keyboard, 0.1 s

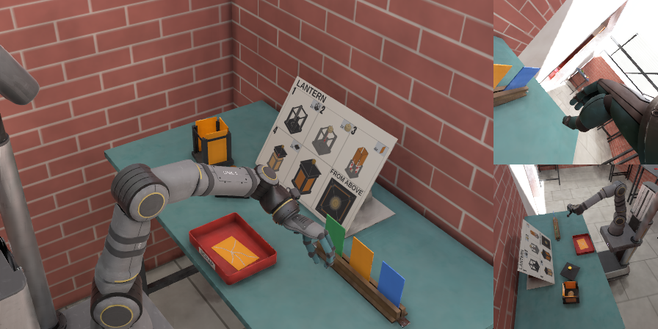R 162 938 982, 30 90 -30, 64 -43 -64, 23, tips 12 22 104, 17 57 105, 3 57 105. Base. Camera 1101, 0 57 82, 100 0 0

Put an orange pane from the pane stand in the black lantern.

> d12 r3 w9 q4 j1 z6
